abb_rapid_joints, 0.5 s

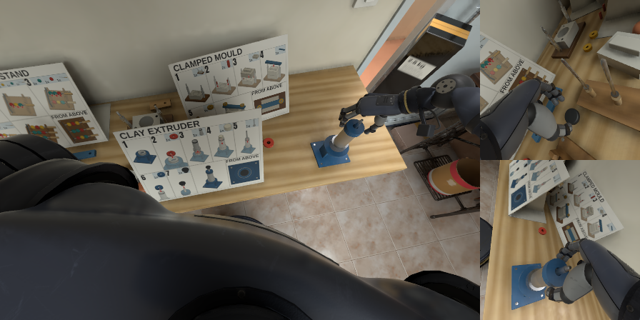R joints 68 50 -87 81 113 -54 -67, 538 -223 202, 0 0 -100, 12 99 0, 61, tips 15 9 124, 24 84 126, 7 85 126, -10 40 66, -21 39 59. L joints -40 38 52 59 97 -65 -89, 133 678 70, 0 0 -100, -99 16 0, 45, tips 15 -17 125, 23 -77 126, 6 -77 125, -10 -40 66, -22 -39 59. Torso joints 894. Base. Head 18 68. Camera 104 17 760, 36 12 -93, 31 -95 0
T_ROB_R: MoveAbsJ [67.6,50.4,-87.3,80.8,113.3,-54.0,-67.4], vmax, fine, tool0;
T_ROB_R: g_MoveTo 60.6;
T_ROB_R: Set_thumb [14.9,8.9,124.3];
T_ROB_R: Set_index [23.5,84.5,125.6];
T_ROB_R: Set_middle [6.5,84.6,125.5];
T_ROB_R: Set_ring [-9.9,40.1,65.9];
T_ROB_R: Set_little [-21.2,39.2,59.3];
T_ROB_L: MoveAbsJ [-39.8,38.4,52.2,58.8,97.3,-65.2,-88.9], vmax, fine, tool0;
T_ROB_L: g_MoveTo 44.9;
T_ROB_L: Set_thumb [15.3,-16.7,124.8];
T_ROB_L: Set_index [23.3,-76.7,125.5];
T_ROB_L: Set_middle [6.1,-76.6,125.1];
T_ROB_L: Set_ring [-9.6,-40.1,66.4];
T_ROB_L: Set_little [-21.5,-39.2,59.1];
Set_torso [893.8];
Set_base [0.0,0.0,0.0];
Set_head [18.0,68.0];

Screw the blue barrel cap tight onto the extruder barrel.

T_ROB_R: MoveAbsJ [72.5,30.8,-90.1,53.5,115.3,-92.8,-121.9], vmax, fine, tool0;
T_ROB_R: Set_thumb [15.2,8.5,124.3];
T_ROB_R: Set_index [23.6,84.6,125.6];
T_ROB_R: Set_ring [-10.0,40.2,65.4];
T_ROB_R: Set_little [-21.0,39.3,59.3];
T_ROB_L: MoveAbsJ [-39.8,38.4,52.2,58.8,97.4,-65.3,-89.0], vmax, fine, tool0;
T_ROB_L: g_MoveTo 45.3;
T_ROB_L: Set_thumb [15.5,-16.7,124.9];
T_ROB_L: Set_index [23.3,-77.2,125.1];
T_ROB_L: Set_middle [6.1,-77.3,125.6];
T_ROB_L: Set_ring [-9.7,-40.8,65.9];
T_ROB_L: Set_little [-21.4,-39.2,59.1];
Set_base [0.1,0.0,0.0];
